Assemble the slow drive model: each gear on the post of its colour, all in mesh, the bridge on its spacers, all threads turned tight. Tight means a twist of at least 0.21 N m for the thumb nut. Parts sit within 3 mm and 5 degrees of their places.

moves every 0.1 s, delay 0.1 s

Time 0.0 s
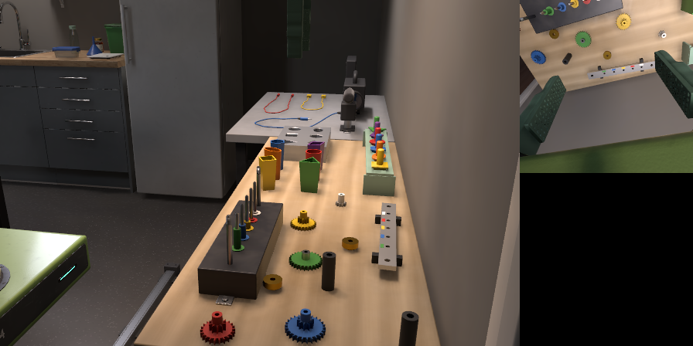C520 R517523457500600500518500598104e409423438

hold
B500504500
B500515500
B500530500
B500543500
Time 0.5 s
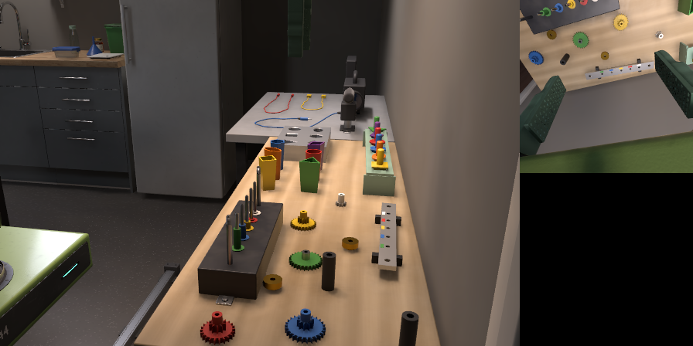C520 R518523461500600500518500598104e410423440

B500551500
B500553500
B500551500
B500544500
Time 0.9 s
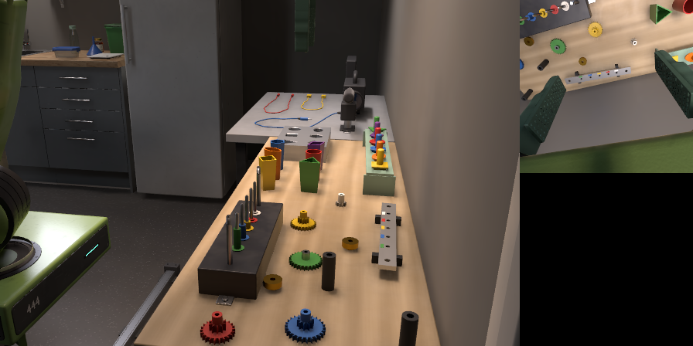C520 R522523483500600500518500598104e413423461

B500533500
B500519500
hold
hold
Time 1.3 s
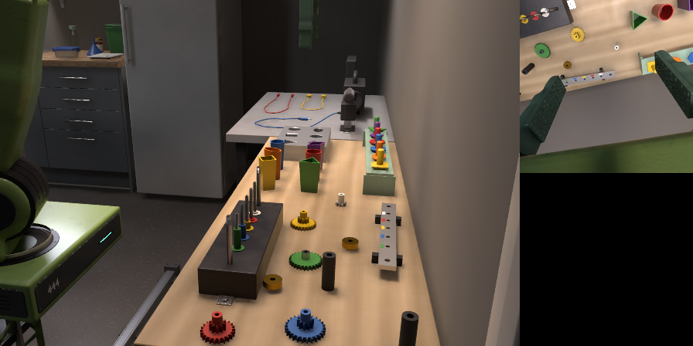C520 R524523496500600500518500598104e416423476

hold
hold
hold
R503512500
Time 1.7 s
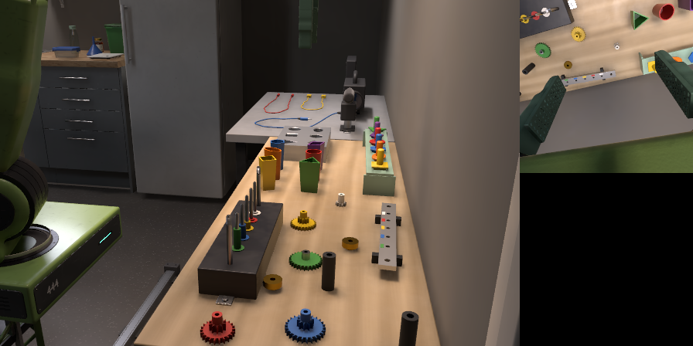C520 R524523495500600500518500598104e416423476

R507525500
R511537500
R512543500
R512548501
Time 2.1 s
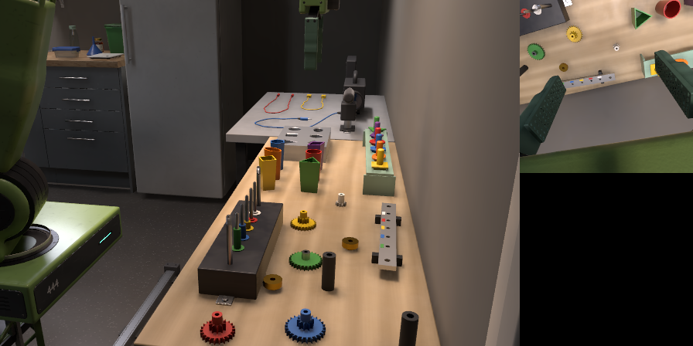C520 R527535495500600500518500598104e422425477

R513549501
R512548501
R513548500500500500484
R513548500
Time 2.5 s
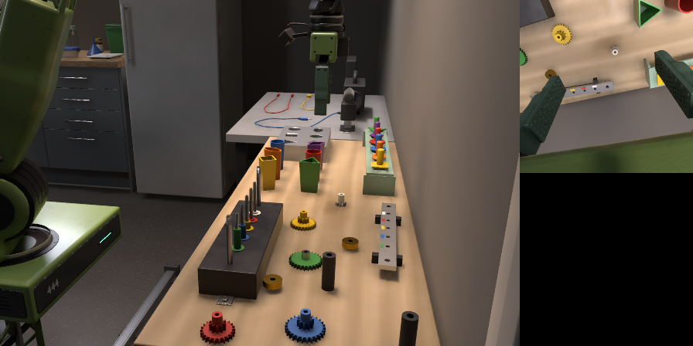C520 R533557496500600500518500598104e436429479

R512548500500500500472
R512548501
R512548501500500499482
R512547500
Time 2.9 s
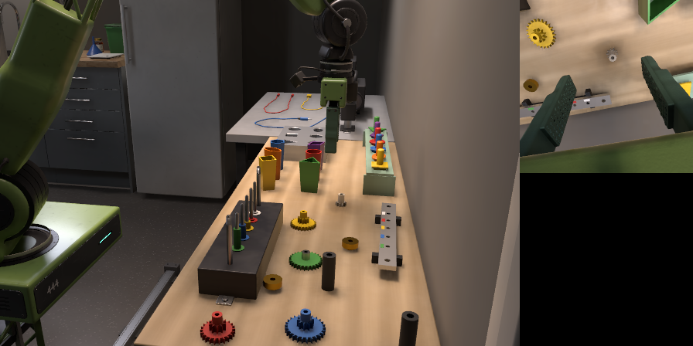C520 R538578496499600500518500598073e452436481

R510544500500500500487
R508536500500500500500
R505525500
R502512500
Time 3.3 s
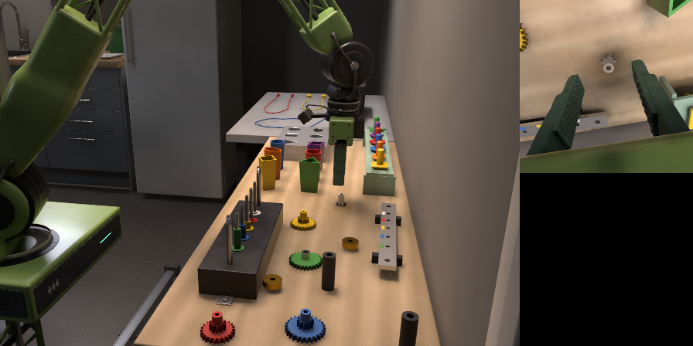C520 R542596496500600500518500598055e467444484

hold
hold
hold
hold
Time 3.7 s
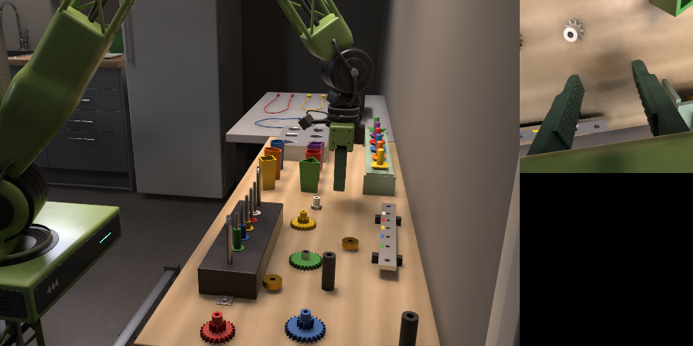C520 R543598496500600500518500598055e469446484

hold
hold
R493494498
R484488495
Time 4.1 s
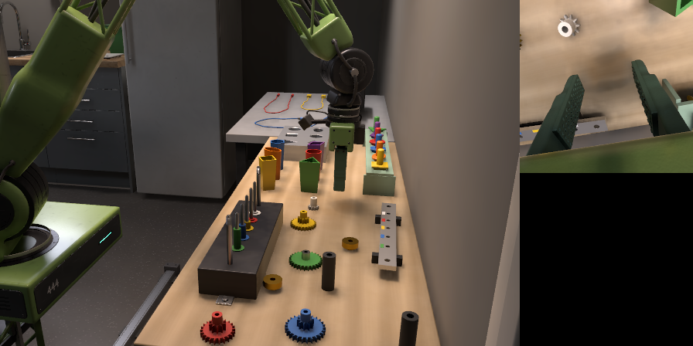C520 R542598496500600500518500598055e469446484

R473491492
R467500490
R473506492
R484510495
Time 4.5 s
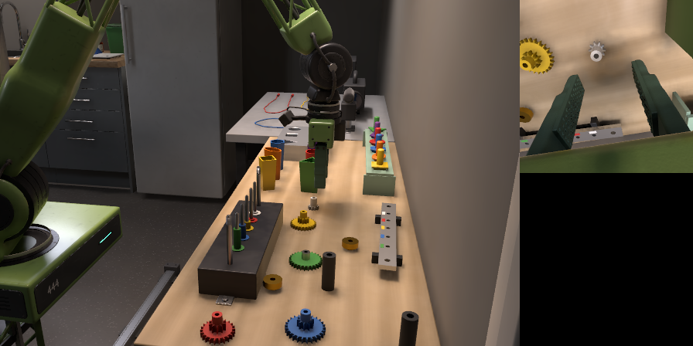C520 R531595492500600500518500598055e461441482

R494509498
R498502499
hold
hold
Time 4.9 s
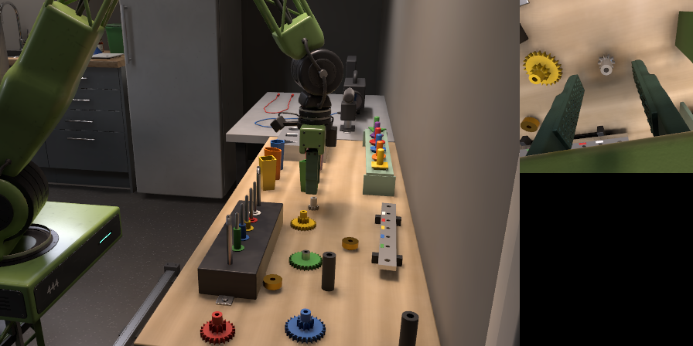C520 R528598491500600500518500598055e461441481

R501510499500500500479
R502520499500500500472
R502524499
R500519500
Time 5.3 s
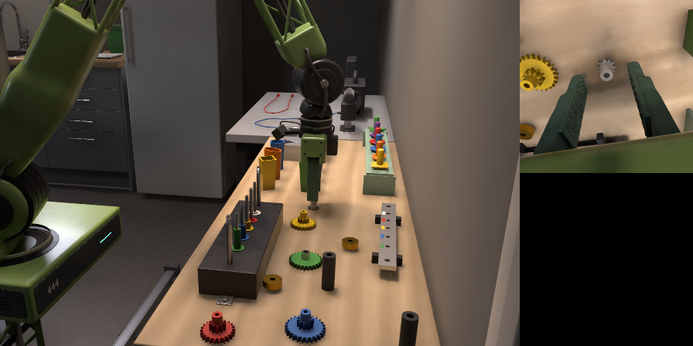C520 R529603491500600500518500598040e464443482

R500512500
R500506500
R500501500
hold
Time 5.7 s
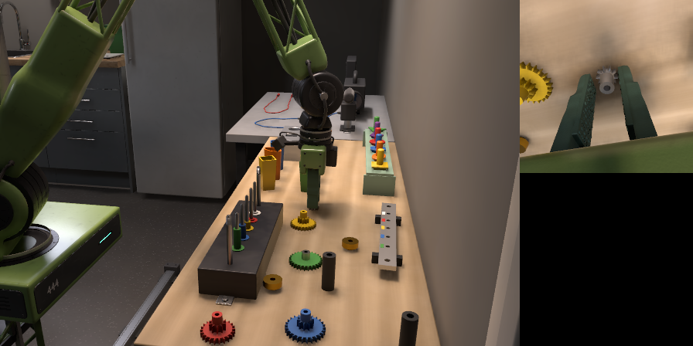C520 R528608491500600500518500598027e469446482

R500500500500500500474
hold
hold
hold
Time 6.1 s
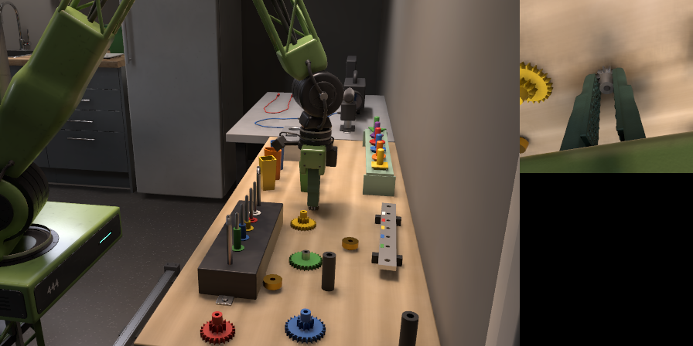C520 R529608491500600500518500598014e469446482

hold
hold
hold
hold
R499488499
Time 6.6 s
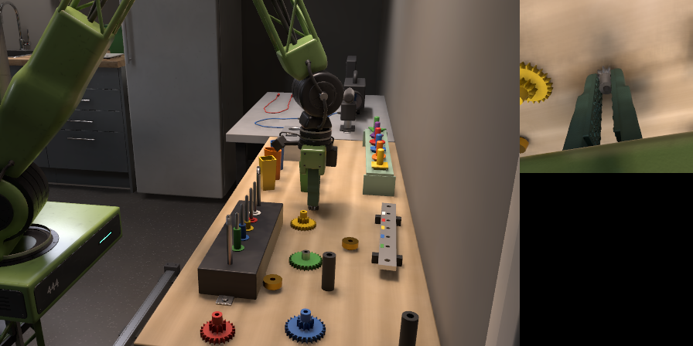C520 R529608491500600500518500598013e469446482

R497475497
R490465491
R485462484
R479461479
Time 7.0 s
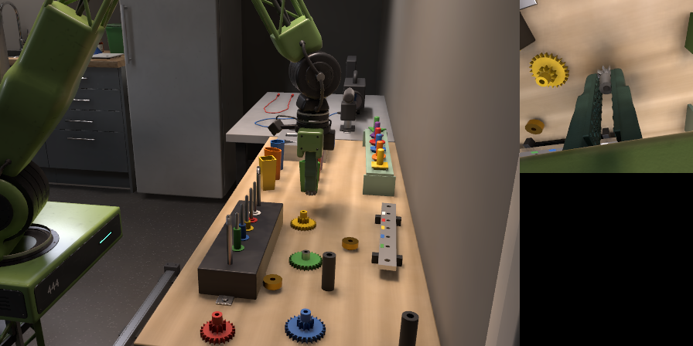C520 R526597488500600500518500598013e461441480

R476464476
R473469473
R471471472
R470475470
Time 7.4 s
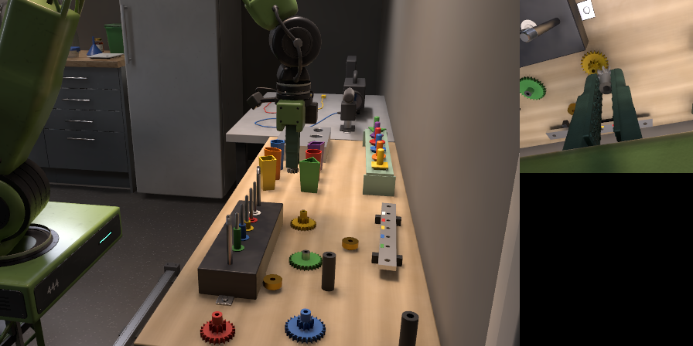C520 R515581477500600500518500598013e442431473

R469479469
R469487469
R472497472
R483507482
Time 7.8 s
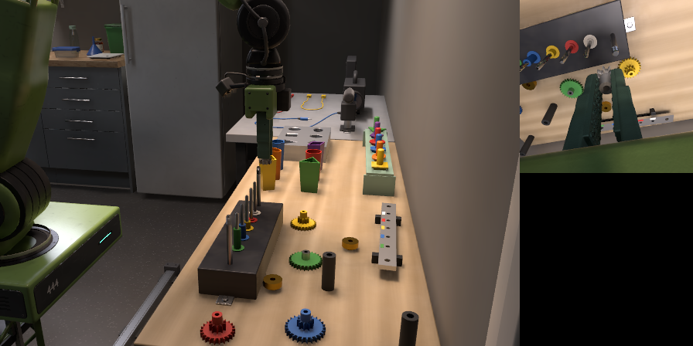C520 R502574463500600500518499598013e425425467

R493513493
R499511499
hold
hold
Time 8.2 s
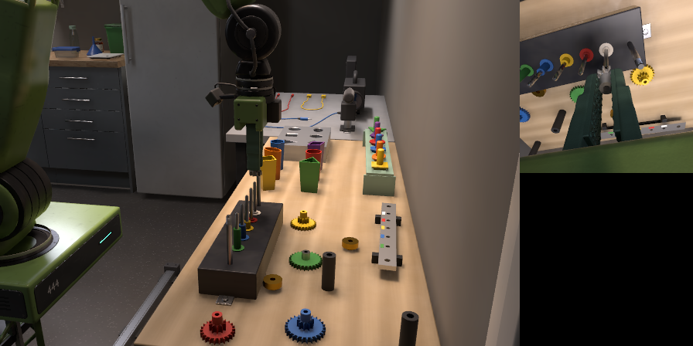C520 R499578460500600500518500598013e425425465

hold
R499505500
R499510500
R500510500
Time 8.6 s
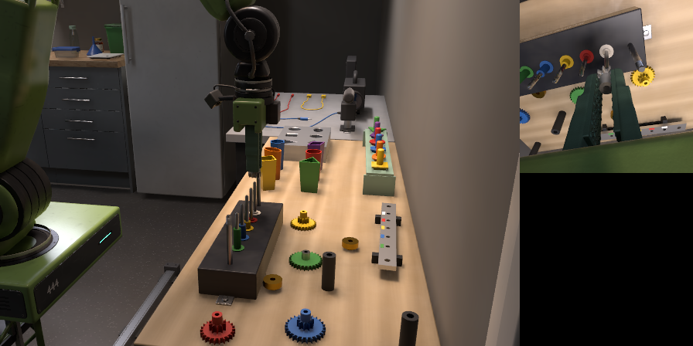C520 R498579460500600500518500598013e425425465

R500506500
R500504500
R500505500
R500510500
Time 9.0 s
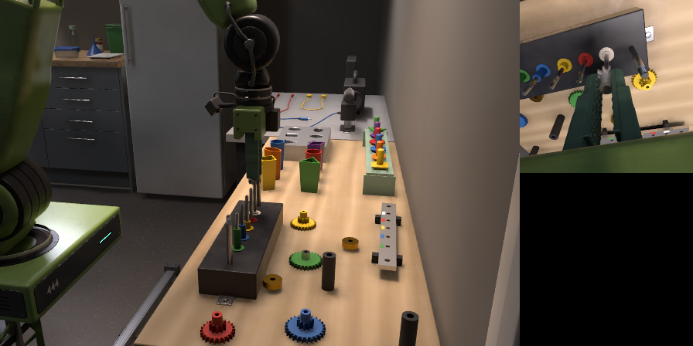C520 R498582460500600500518500598013e428426465

R500516500
R500520500
R500520500
R500520500
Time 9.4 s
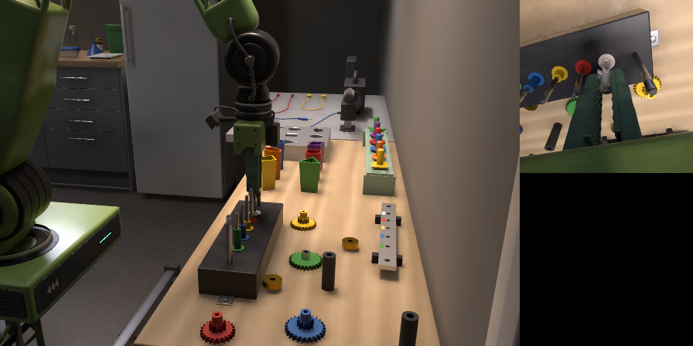C520 R498589460500600500518500598013e434428465

R500518500
R500512500
R500505500
hold
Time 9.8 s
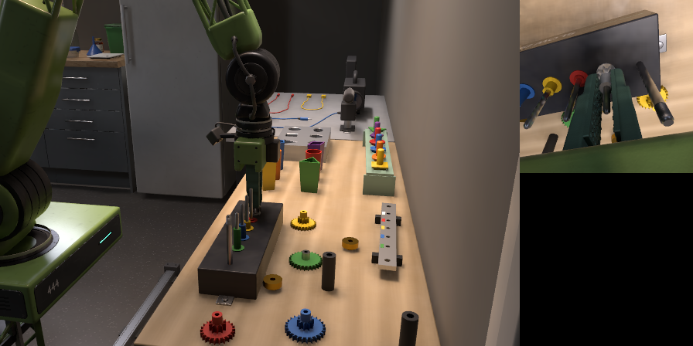C520 R498596460500600500518500598013e442431464

hold
R500500500500500500510
hold
hold
hold
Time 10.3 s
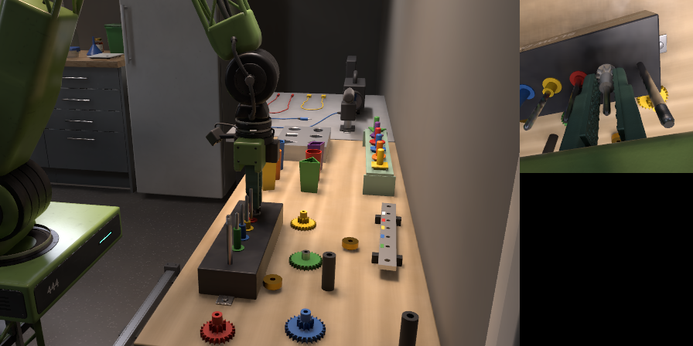C520 R498596460500600500518500598022e442431464

R500498500
R500486500
R500471499
R498458494
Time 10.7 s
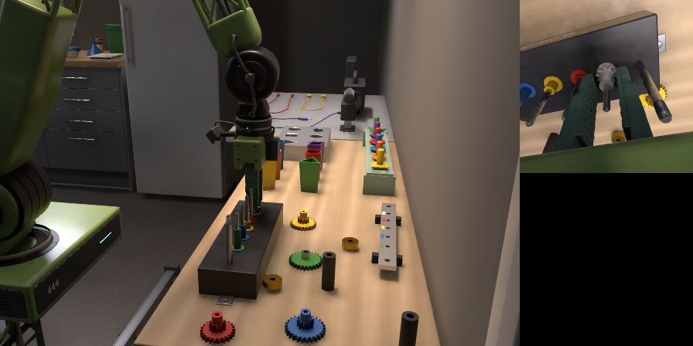C520 R498593460500600500518500598023e440430464

R497453486
R495458472
R493468459500500500506
R492480450
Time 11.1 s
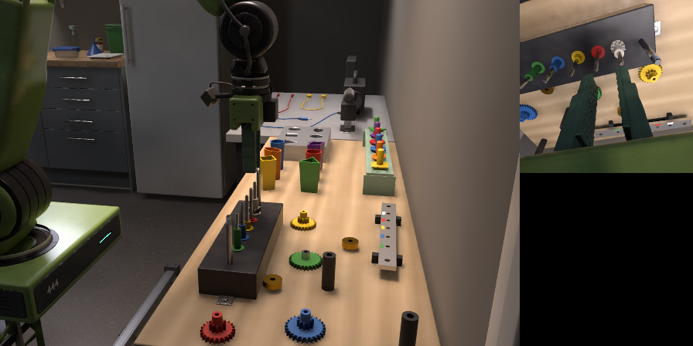C520 R497574454500600500518500598023e421424463

R491488447500500500515
R491496445
R491501445499500501513
R491506446
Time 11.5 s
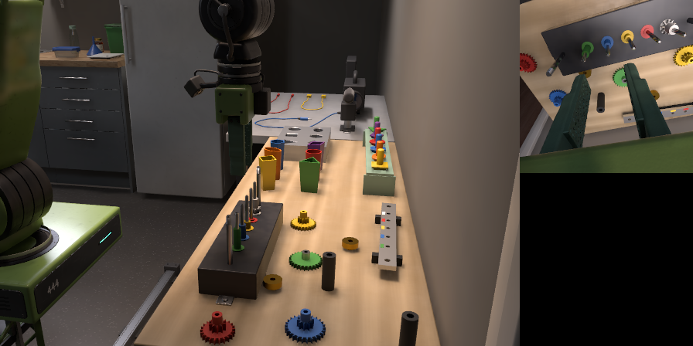C520 R493568431501600501518499598039e415423456

R491511448499500500509
R492513459
R495513473
R498509487
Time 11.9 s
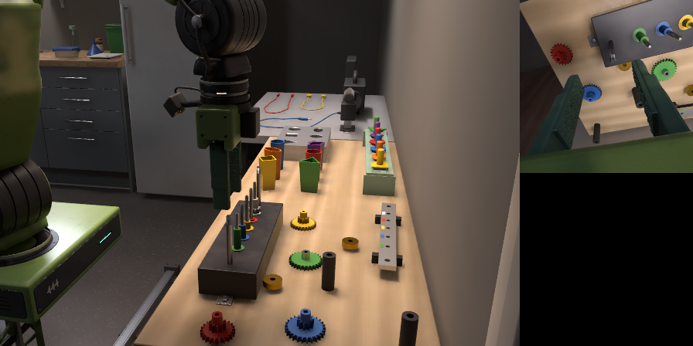C520 R490571410500600501518499598055e419425447

R499503496
hold
hold
hold
